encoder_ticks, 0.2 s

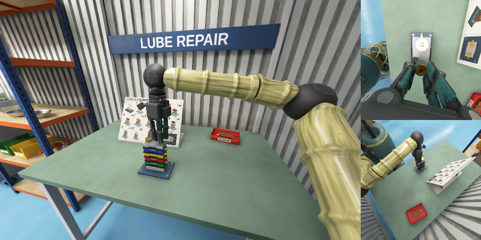R joints 120 24 92 104 -59 -96 -158, 585 70 184, 0 0 -100, 87 -49 0, 23. Torso joints 408. Base. Camera 143 -3 434, 93 -2 -38, -3 -100 0
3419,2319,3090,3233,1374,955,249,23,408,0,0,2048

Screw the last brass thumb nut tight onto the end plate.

3408,2319,3098,3237,1366,952,198,14,408,0,0,2048
